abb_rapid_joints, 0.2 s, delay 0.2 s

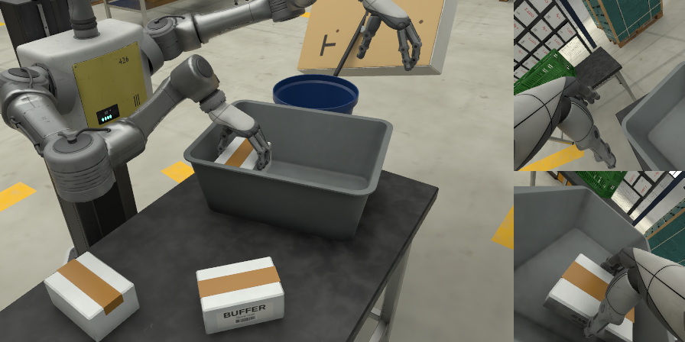R joints 83 38 -70 131 53 -94 93, 540 31 888, 0 0 -100, 97 23 0, 96, tips 9 -9 133, 25 104 136, 6 104 135, -11 103 131. L joints 91 62 -58 84 76 -84 43, 766 299 1096, 0 0 -100, -100 -1 0, 104, tips 9 10 133, 25 -112 135, 7 -113 135, -11 -113 131. Torso joints 544. Camera 1107 -702 1474, -48 67 -56, 82 57 -3
T_ROB_R: MoveAbsJ [82.5,38.1,-70.0,130.6,53.2,-94.3,93.2], vmax, fine, tool0;
T_ROB_R: g_MoveTo 96.5;
T_ROB_R: Set_thumb [8.9,-9.0,132.9];
T_ROB_R: Set_index [24.9,103.6,135.9];
T_ROB_R: Set_middle [6.4,103.7,135.5];
T_ROB_R: Set_ring [-11.0,103.1,131.2];
T_ROB_L: MoveAbsJ [91.4,61.7,-57.6,84.5,75.7,-84.5,42.8], vmax, fine, tool0;
T_ROB_L: g_MoveTo 103.7;
T_ROB_L: Set_thumb [8.8,9.9,133.1];
T_ROB_L: Set_index [24.9,-112.4,134.9];
T_ROB_L: Set_middle [6.5,-112.6,135.3];
T_ROB_L: Set_ring [-11.3,-113.2,131.3];
Set_torso [544.5];

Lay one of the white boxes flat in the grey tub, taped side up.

T_ROB_R: MoveAbsJ [79.3,37.3,-74.5,130.2,47.2,-92.3,94.3], vmax, fine, tool0;
T_ROB_R: g_MoveTo 81.1;
T_ROB_R: Set_thumb [3.0,5.2,134.9];
T_ROB_R: Set_index [24.7,95.3,136.8];
T_ROB_R: Set_middle [6.3,100.5,135.6];
T_ROB_R: Set_ring [-11.1,99.4,131.3];
T_ROB_L: MoveAbsJ [91.5,61.6,-57.6,84.4,75.7,-84.6,42.7], vmax, fine, tool0;
Set_torso [543.2];
